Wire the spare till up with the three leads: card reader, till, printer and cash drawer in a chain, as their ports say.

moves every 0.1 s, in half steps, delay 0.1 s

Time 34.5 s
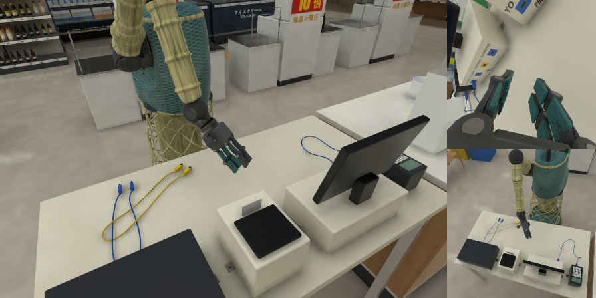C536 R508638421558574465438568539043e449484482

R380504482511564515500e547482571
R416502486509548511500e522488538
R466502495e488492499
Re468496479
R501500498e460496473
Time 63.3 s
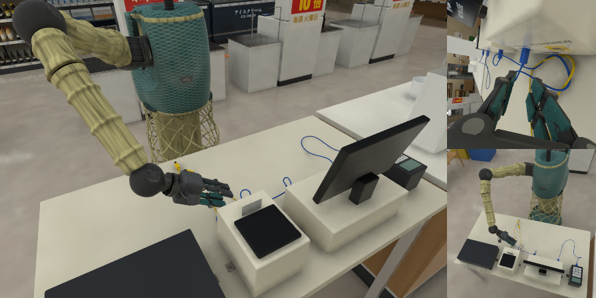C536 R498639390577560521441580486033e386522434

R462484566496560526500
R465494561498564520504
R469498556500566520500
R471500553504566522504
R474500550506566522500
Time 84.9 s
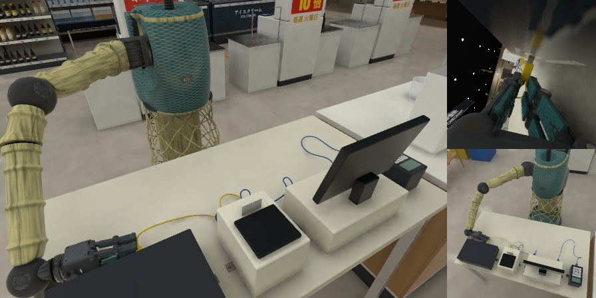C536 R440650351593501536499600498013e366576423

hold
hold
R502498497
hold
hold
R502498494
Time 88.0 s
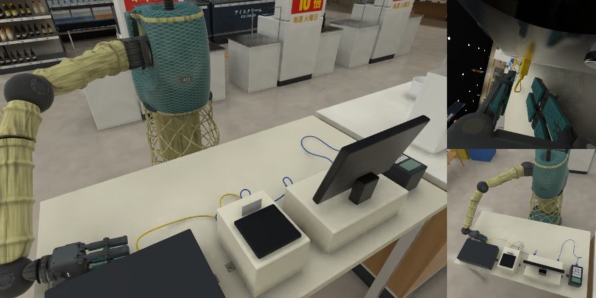C536 R433648346592522534480598491031e361568425

R469456512478502558500e441382536
R475450521480502555512e449382542
R476442532484500543500e464388543
R481440546490498530526
R487442552496498519500
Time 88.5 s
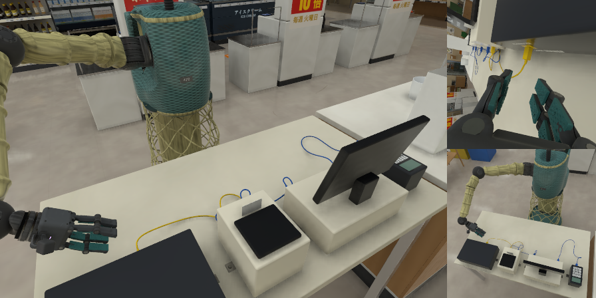C536 R426635353574562526442578477055e349537436

R490444555499500512516
R489446556500500507500
R490448555500498507511
R491456546500498507500
R498468533
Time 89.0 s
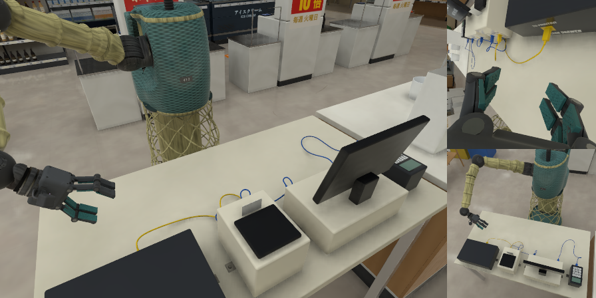C536 R422621367568569524435572476080e341520448

R500484517
R499496504502498501500
hold
hold
hold
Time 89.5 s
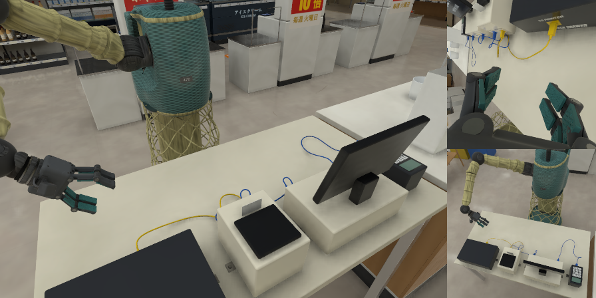C536 R422619369567569525435572476080e341518450

hold
hold
R502498501
hold
hold
hold
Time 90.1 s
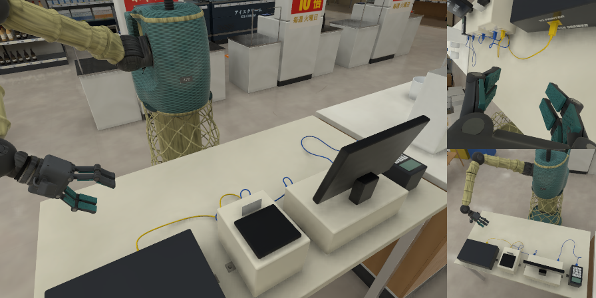C536 R422619370567569525435572476080e341518450

hold
hold
hold
hold
hold
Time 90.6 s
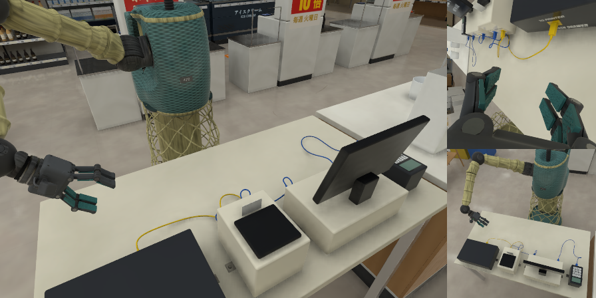C536 R422619370567569525435572476080e341518450

hold
hold
hold
hold
hold
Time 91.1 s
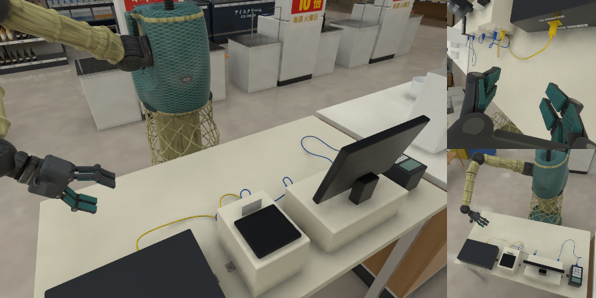C536 R422619370567569525435572476080e341518450

done
